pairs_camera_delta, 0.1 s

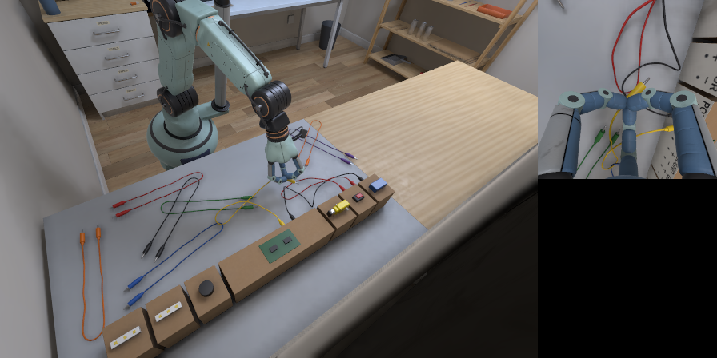R 52 0 746, 18 75 63, 15 61 -78, 1, tips 0 -9 132, 8 3 129, -6 6 134. Base. Camera 636, 6 -63 -78

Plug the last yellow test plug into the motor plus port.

position x=+36 y=+8 z=-1 rotation rx=-3.2 ry=+16.9 rz=+10.0 grip=-1 thumb thumb_x=+0 thumb_y=+7 thumb_z=-5 index index_x=-5 index_y=-2 index_z=-3 middle middle_x=+10 middle_y=-8 middle_z=-8 | base forward=+0 left=+0 turn_left=+0.0
